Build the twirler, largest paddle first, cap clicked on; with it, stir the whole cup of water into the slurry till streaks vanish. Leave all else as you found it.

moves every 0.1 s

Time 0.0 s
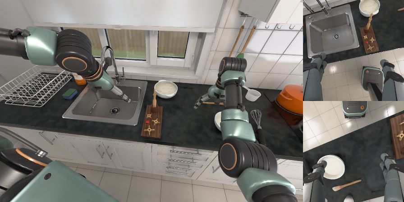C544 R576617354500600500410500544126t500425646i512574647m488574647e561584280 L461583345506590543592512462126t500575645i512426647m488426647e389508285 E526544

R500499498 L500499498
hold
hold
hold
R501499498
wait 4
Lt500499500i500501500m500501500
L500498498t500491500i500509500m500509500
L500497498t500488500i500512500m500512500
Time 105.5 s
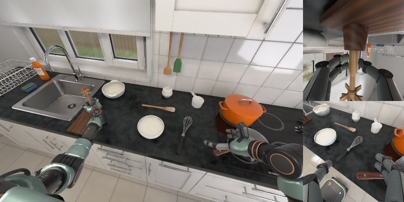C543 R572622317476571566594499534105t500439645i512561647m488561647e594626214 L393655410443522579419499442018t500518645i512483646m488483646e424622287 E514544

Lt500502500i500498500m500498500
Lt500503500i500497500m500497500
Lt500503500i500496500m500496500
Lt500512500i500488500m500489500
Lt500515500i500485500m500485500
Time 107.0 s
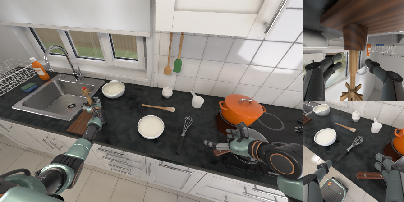C543 R572622317476571566594499534105t500439645i512561647m488561647e594626214 L393655410443522579419499442056t500537645i512464646m488464646e424622286 E514544

L510495484t500520500i500480500m500480500
L516492477t500518500i500482500m500482500
L520489472
L520483471t500504500
L520477472
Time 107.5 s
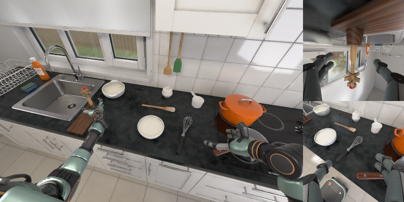C543 R572622317476571566594499534105t500439645i512561647m488561647e594626214 L400652400443522579419499442098t500558646i512443647m488443647e423627274 E514544

L518471474
L516470477
L512476483
L508484489
L503492495
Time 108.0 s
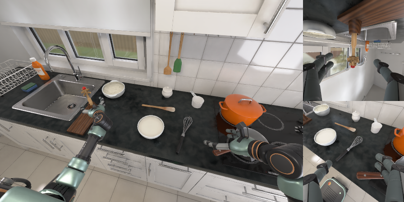C543 R572622318476571566594499534105t500439645i512561647m488561647e594627215 L408639389443523579418500442098t500558646i512443647m488443647e422630265 E514544

hold
hold
hold
hold
hold
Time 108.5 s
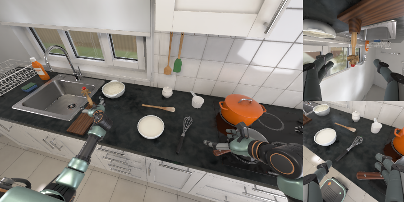C543 R572622318476571566594499534105t500439645i512561647m488561647e594627214 L409638388443522579419499442098t500558646i512443647m488443647e422630265 E514544

hold
hold
hold
hold
hold
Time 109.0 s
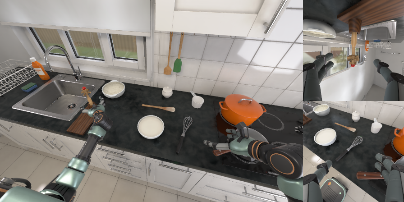C543 R572622318476571566594499534105t500439645i512561647m488561647e594627214 L409638388443522579419499442098t500558646i512443647m488443647e422630265 E514544

hold
hold
hold
hold
hold
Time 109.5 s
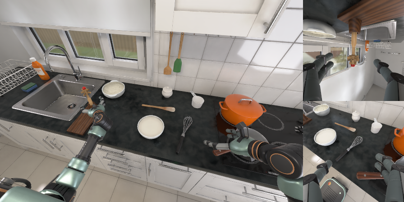C543 R572622318476571566594499534105t500439645i512561647m488561647e594627214 L409638388443522579419499442098t500558646i512443647m488443647e422630265 E514544

done
